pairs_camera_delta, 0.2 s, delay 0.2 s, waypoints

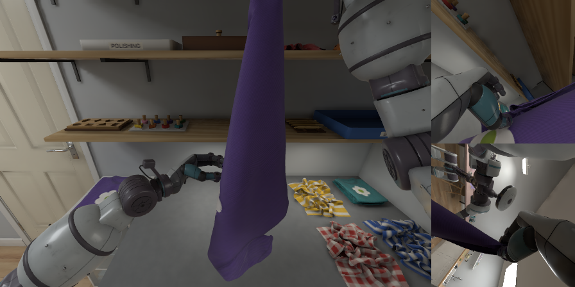R 99 -284 290, -98 19 7, 2 43 -90, 0, tips 21 48 154, 31 64 155, 7 62 153. L 21 81 544, 100 7 1, -2 43 -90, 52, tips 21 -22 153, 30 -95 154, 6 -94 154. Base. Head 0 26. Camera 1529, 0 -90 -43

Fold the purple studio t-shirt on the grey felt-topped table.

R: position x=+0 y=+0 z=+0 thumb thumb_x=+5 thumb_y=+39 thumb_z=-19 index index_x=-3 index_y=-28 index_z=-13 middle middle_x=+0 middle_y=-11 middle_z=-5 | L: position x=+0 y=-23 z=-11 rotation rx=+0.1 ry=-0.3 rz=+0.1 grip=+1 thumb thumb_x=-1 thumb_y=+1 thumb_z=+0 index index_x=-1 index_y=+0 index_z=+0 | base forward=+0 left=+0 turn_left=+0.0 | head pan=+0.0 tilt=-0.2
